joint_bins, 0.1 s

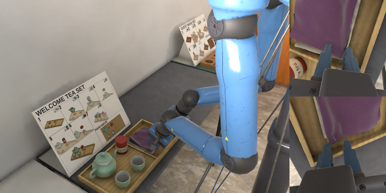R joints -43 -15 101 -16 -67 -43, 360 -26 49, 41 5 -91, 91 0 42, 24. L joints -23 -23 107 -1 -57 -68, 358 101 49, 41 -15 -90, -91 0 -42, 24. Torso joints 806. Base. Camera -105 859 863, 47 -70 -54, -83 -56 1

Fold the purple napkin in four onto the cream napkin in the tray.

131 126 139 132 119 123 64 131 127 137 131 118 125 64 128 128 128 128
